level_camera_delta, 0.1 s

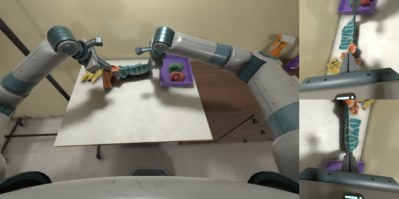R 3 497 565, -18 86 48, -6 -50 86, 2. L -210 462 509, 23 84 49, 42 37 -83, 2. Base. Head 0 56. Camera 1446, 0 83 56, 100 0 0

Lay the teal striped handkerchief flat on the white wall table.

R503521478502500497498 L504523473498497499498 B500500500 E501499
